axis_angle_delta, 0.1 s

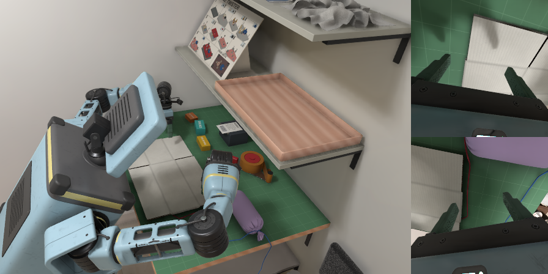R 531 -78 926, 1 12 -99, 43 -90 -11, 90. L 501 462 887, 1 -18 -98, 3 -98 18, 110. Base. Camera 108 -903 1861, 33 75 -58, 93 -36 7

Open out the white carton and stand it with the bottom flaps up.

right position: -0.7 0.5 -0.1; rotation: -0.13 0.12 -0.98 16.8
left position: 0.0 -0.1 0.0; rotation: 0.36 -0.35 -0.86 0.3
base: 0.0 0.0 0.0
